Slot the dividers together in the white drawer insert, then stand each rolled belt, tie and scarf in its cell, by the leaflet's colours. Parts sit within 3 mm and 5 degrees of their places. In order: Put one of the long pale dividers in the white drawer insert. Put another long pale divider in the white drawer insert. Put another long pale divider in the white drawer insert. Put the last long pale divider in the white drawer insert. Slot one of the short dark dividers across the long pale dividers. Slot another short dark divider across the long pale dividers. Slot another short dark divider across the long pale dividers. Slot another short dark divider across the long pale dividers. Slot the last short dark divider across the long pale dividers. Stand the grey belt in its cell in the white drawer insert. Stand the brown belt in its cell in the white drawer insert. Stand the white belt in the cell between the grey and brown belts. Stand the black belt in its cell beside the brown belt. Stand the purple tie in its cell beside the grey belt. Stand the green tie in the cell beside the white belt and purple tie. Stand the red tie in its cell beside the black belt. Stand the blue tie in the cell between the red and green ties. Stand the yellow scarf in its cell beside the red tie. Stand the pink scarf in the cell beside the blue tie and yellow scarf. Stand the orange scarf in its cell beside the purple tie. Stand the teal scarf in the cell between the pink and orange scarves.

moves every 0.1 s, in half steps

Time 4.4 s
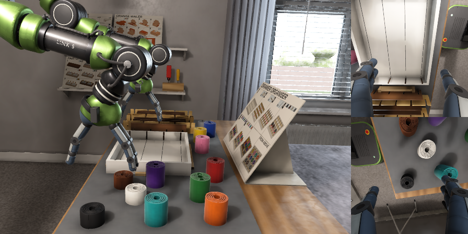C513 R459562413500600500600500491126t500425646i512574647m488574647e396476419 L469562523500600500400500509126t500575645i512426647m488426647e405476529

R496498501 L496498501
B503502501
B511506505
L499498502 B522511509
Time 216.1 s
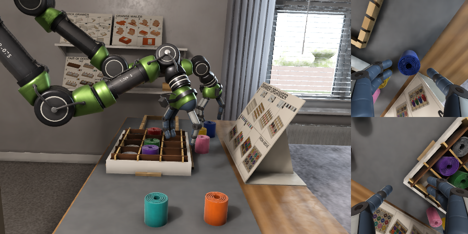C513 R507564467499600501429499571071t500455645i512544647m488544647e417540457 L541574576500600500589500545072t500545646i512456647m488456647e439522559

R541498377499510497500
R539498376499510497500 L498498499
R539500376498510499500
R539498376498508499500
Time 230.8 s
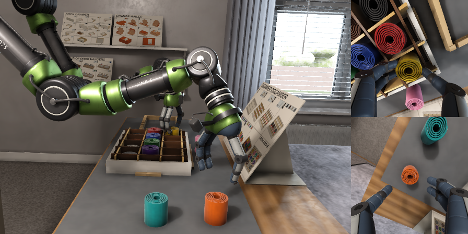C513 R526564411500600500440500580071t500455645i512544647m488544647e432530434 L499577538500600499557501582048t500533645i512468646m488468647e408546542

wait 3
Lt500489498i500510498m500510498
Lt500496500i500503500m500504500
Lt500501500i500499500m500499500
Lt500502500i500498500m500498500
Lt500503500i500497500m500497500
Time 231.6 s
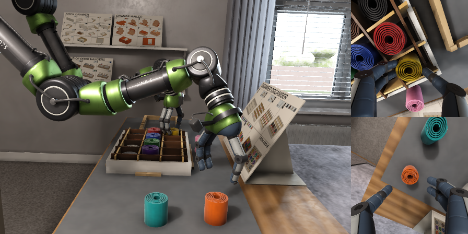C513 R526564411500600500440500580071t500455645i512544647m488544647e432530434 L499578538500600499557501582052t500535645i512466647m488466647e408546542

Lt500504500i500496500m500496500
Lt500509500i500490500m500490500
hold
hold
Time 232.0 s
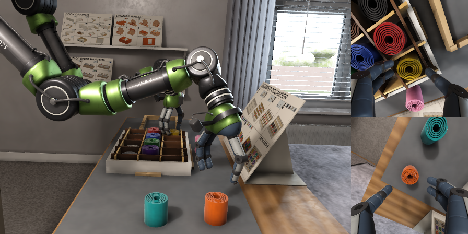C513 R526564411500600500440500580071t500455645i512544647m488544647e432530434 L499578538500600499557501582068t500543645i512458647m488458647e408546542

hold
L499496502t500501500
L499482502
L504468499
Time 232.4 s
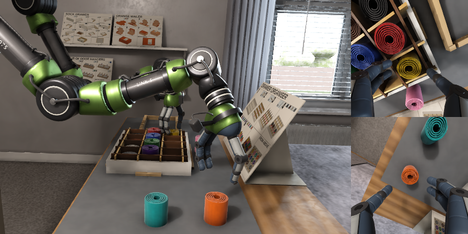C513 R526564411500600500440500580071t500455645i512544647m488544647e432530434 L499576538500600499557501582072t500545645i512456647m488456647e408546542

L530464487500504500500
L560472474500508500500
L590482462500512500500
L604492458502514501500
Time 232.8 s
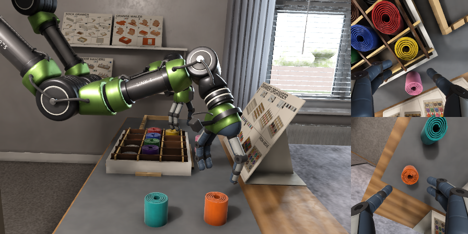C513 R526564411500600500440500580071t500455645i512544647m488544647e432530434 L511572533499600499561501579072t500545645i512456647m488456647e417541540

L601500459503514499500
L587506463501512498500
L565510472499508497500
L542514483499506497500
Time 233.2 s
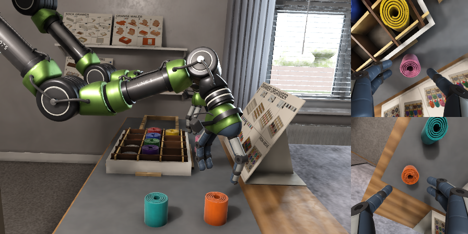C513 R526564411500600500440500580071t500455645i512544647m488544647e432530434 L526573527499600500566501575072t500545645i512456647m488456647e431529535

L522514493
L508512496
hold
hold
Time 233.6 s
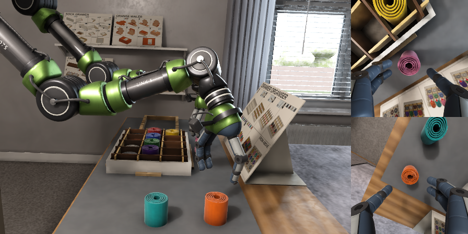C513 R526564411500600500440500580071t500455645i512544647m488544647e432530434 L528575526500600500567500574072t500545645i512456647m488456647e433527535

hold
hold
L497510501500504500500t500495500i500505500m500505500
L497522501500506500500
L497528501500506500500t500495500i500505500m500505500
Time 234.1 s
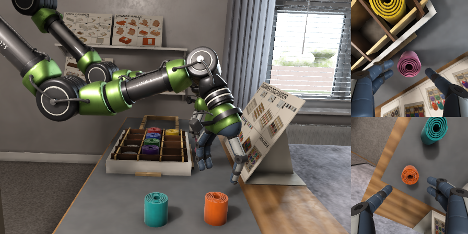C513 R526564411500600500440500580071t500455645i512544647m488544647e432530434 L528578526500600500569500572064t500541645i512460647m488460647e432527535

L497526501t500495500i500505500m500505500
L497518501t500495500i500505500m500505500
Lt500495500i500505500m500505500
Lt500495500i500505500m500505500
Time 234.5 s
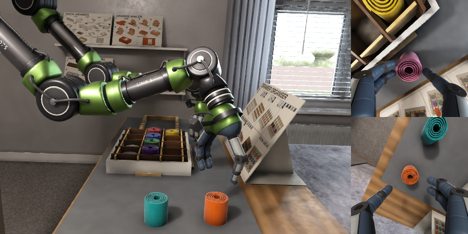C513 R526564411500600500440500580071t500455645i512544647m488544647e432530434 L528581526500600500570500572052t500535645i512465647m488466647e432528535

Lt500495500i500505500m500505500
Lt500501500i500501500m500505500
L497496501t500499500m500501500
L497482501t500493499i500505499m500504499
L496466501t500486497i500509498m500508498
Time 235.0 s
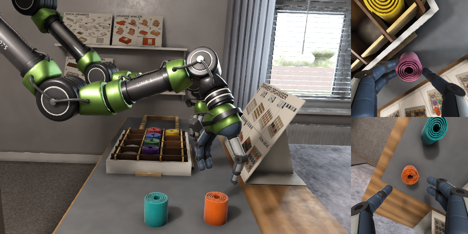C513 R526564411500600500440500580071t500455645i512544647m488544647e432530434 L528579526500600500570500572049t500534645i512467647m488468647e432528535

L489444500t500483496i500513498m500512498
L477428498500498500500m500512497
L458422494500494500500i500514497m500513497
L436428488500490500500
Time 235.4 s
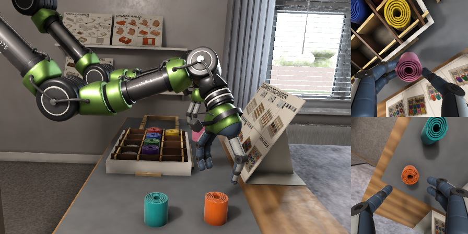C513 R526564411500600500440500580071t500455645i512544647m488544647e432530434 L524567525500600500568500573048t500532645i512467647m488468647e430529535

L412450484500486500500
L398472481500484500500
L400492482501484503500
L414502485501486503500
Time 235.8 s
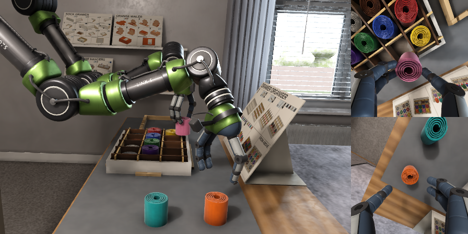C513 R526564411500600500440500580071t500455645i512544647m488544647e432530434 L507562522501600500561500579048t500532645i512467646m488468646e420537534

L436510490501490503500
L456512493499492502500
L475512498
L487510500
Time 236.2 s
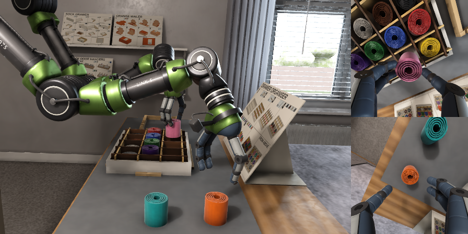C513 R526564411500600500440500580071t500455645i512544647m488544647e432530434 L500565521500600500558500582048t500532645i512467646m488468646e414541534

hold
hold
hold
L498512499
L498528499501500503500
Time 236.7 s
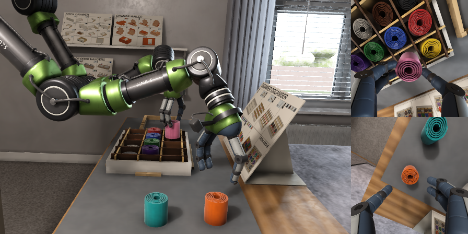C513 R526564411500600500440500580071t500455645i512544647m488544647e432530434 L500566521500600500557500582048t500532645i512467646m488468646e414542534

L498544499
L497550501
L497544501
L497534501
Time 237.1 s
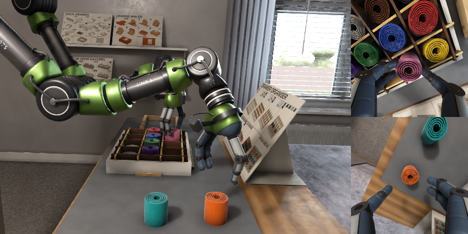C513 R526564411500600500440500580071t500455645i512544647m488544647e432530434 L500574520498600500557501582048t500532645i512467646m488468646e412543534

L497522501
L497514501
L497506501
hold
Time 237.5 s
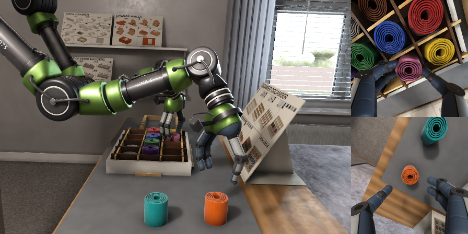C513 R526564411500600500440500580071t500455645i512544647m488544647e432530434 L500578520499600500557501582048t500532645i512467646m488468646e411543535

hold
hold
R497498501500506500500 Lt500492499i500507499m500506499
R497502501500512500500 Lt500499500i500501500m500501500
R497522501500516500500 Lt500501500i500498500m500498500
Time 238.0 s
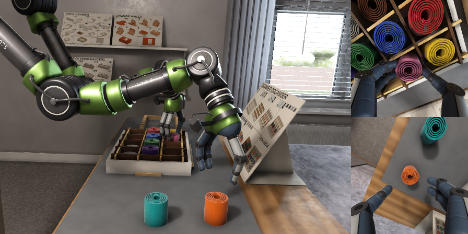C513 R526564411500600500442500582071t500455645i512544647m488544647e432529434 L500578520499600500557501582049t500533645i512467647m488468647e411543535

R497544501500514500500 L497496501t500502500i500497500m500497500
R497552501500510500500 L497482501t500503500i500496500m500496500
R497546501 L498464506t500508500i500493500m500492500
R499532502 L498446523t500510500i500492500m500491500
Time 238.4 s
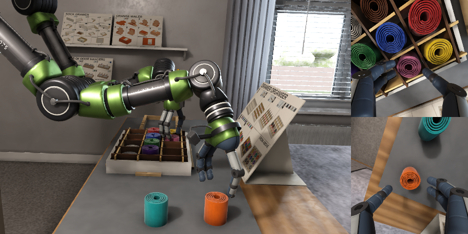C513 R526573411500600500448500585071t500455645i512544647m488544647e432530434 L500575520499600500557501582058t500537645i512462647m488463647e412543535

R497520501 L498438548
L496446577
L496460601501500498500
L495478617
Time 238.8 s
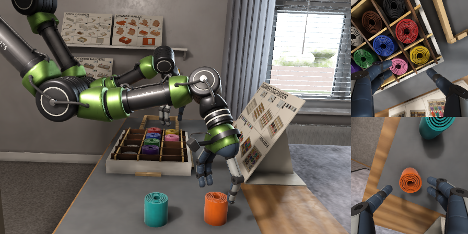C513 R526575411500600500448500586071t500455645i512544647m488544647e431530434 L499566532499600500557500582071t500545645i512456647m488457647e413543539

L495486623
L495494628
L495498628
L497498618
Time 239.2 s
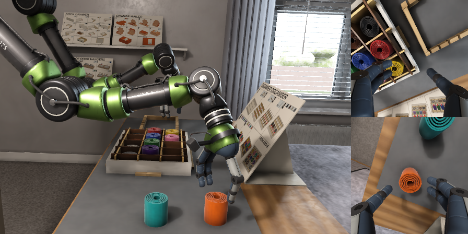C513 R526575411500600500448500586071t500455645i512544647m488544647e431530434 L499564555499600500558500582072t500545645i512456647m488456647e411545547

L496498602
L496498579501500498500
L495500556
L496498535
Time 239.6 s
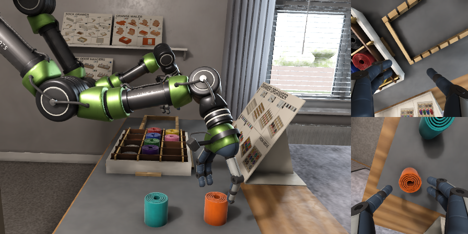C513 R526575411500600500448500586071t500455645i512544647m488544647e431530434 L499564570500600500558500582072t500545645i512456647m488456647e410546553

L497498520
hold
hold
hold
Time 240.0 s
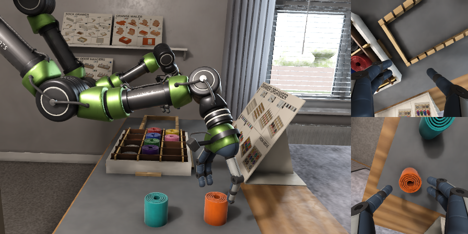C513 R526575411500600500448500586071t500455645i512544647m488544647e431530434 L498564573500600500558500582072t500545645i512456647m488456647e410546554

R497510501500502500500t500505501i500496500m500496500
R497522501500504500500i500495500m500495500
R497528501t500505500i500495500
R498526499t500505500i500495500m500495500
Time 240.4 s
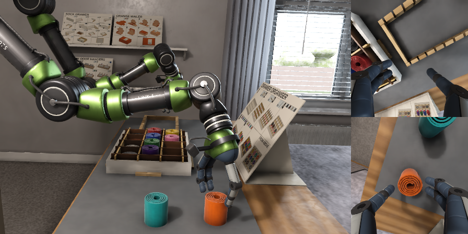C513 R526579411500600500450500586062t500460646i512540647m488540647e431530435 L498564573500600500558500582072t500545645i512456647m488456647e410546554

R498518499t500505500i500495500m500495500
Rt500505500i500495500m500495500
R497500501t500505500i500495500m500495500
Rt500505500i500495500m500495500
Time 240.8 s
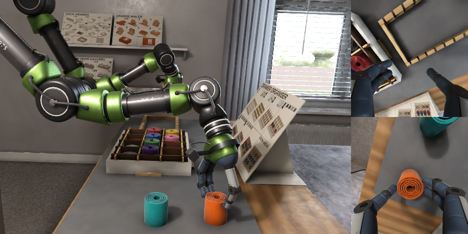C513 R526581411500600500450500586051t500466646i512534647m488535647e431530435 L498564573500600500558500582072t500545645i512456647m488456647e410546554

Rt500501500i500495500m500499500
R497494501t500503499i500498499m500498499
R497482501t500509498i500494499m500493499
R496464505t500515496i500490498m500489498
R491442518t500517496i500488498m500487498
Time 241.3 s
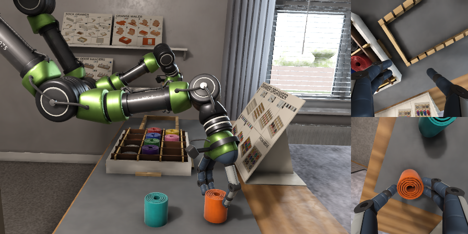C513 R526579411500600500450500586049t500467645i512533647m488534647e431530435 L498564573500600500558500582072t500545645i512456647m488456647e410546554

R485430537i500487497m500487497
R477430560500498500500m500486497
R470438579500496500500
R464454596500494500500
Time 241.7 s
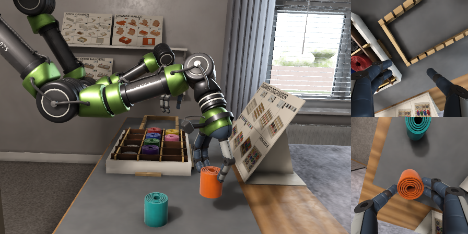C513 R523567420500600500449500586048t500468645i512533646m488533647e429532439 L498564573500600500558500582072t500545645i512456647m488456647e410546554

R459468604
R456482612499494502500
R458488614
R456494618501494503500
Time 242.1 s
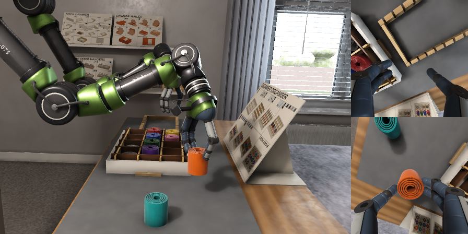C513 R516562440500600500446501584048t500468645i512533646m488533647e425536447 L498564573500600500558500582072t500545645i512456647m488456647e410546554

R456498618502494501500
R455500616502494501500
R456500612500494500500
R458500608
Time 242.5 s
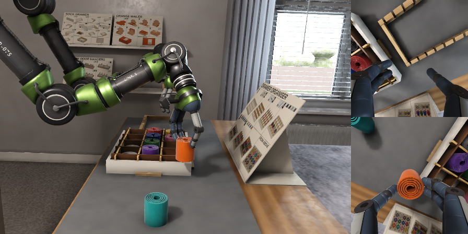C513 R509562458500600500443500582048t500468645i512533646m488533647e420539455 L498564573500600500558500582072t500545645i512456647m488456647e410546554

R461502605500496500500
R464504596502496501500
R468506584502496501500
R475508565502496501500
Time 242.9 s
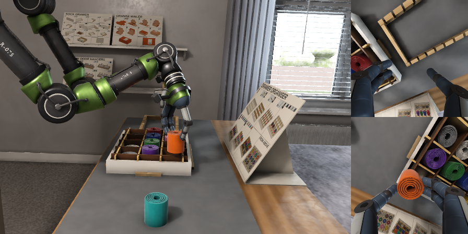C513 R502563479500600500441500581048t500468645i512533646m488533647e417539462 L498564573500600500558500582072t500545645i512456647m488456647e410546554

R482508545 L498498499
R487508525
R492506512
R496504505
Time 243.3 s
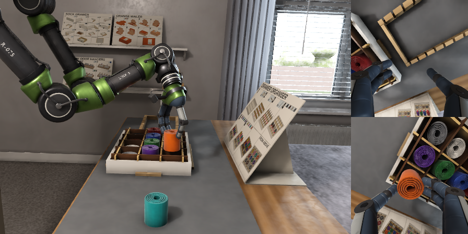C513 R499565485500600500440500580048t500468645i512533646m488533647e415539464 L498564573500600500558500582072t500545645i512456647m488456647e410545554

hold
hold
hold
R499512497
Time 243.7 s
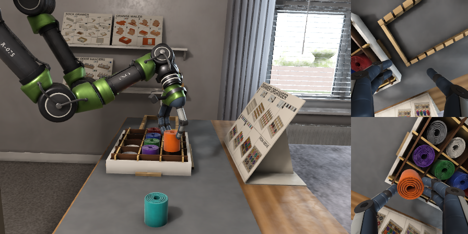C513 R499565485500600500440500580048t500468645i512533646m488533647e415539464 L498564573500600500558500582072t500545645i512456647m488456647e410545554

R499528497503500499500
R499544497
R497550497
R498544499
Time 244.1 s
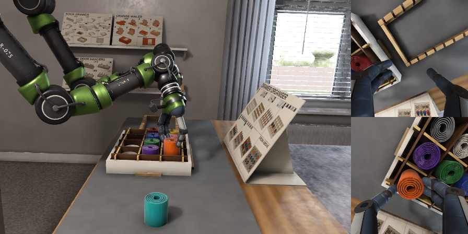C513 R499573485500600501440499580048t500468645i512533646m488533647e413541463 L498564573500600500558500582072t500545645i512456647m488456647e410545554

R498534499
R498522499
R496514499
hold
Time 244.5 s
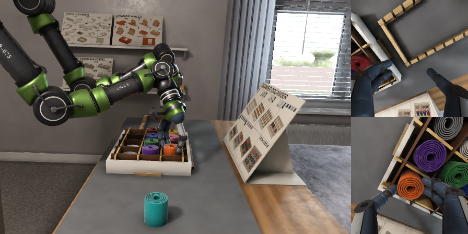C513 R499577485500600501440499580048t500468645i512533646m488533647e412542463 L498564573500600500558500582072t500545645i512456647m488456647e410545554

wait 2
Rt500511498i500491498m500490498
Rt500504500i500497500m500497500
Rt500499500i500501500m500501500
Rt500498500i500502500m500502500
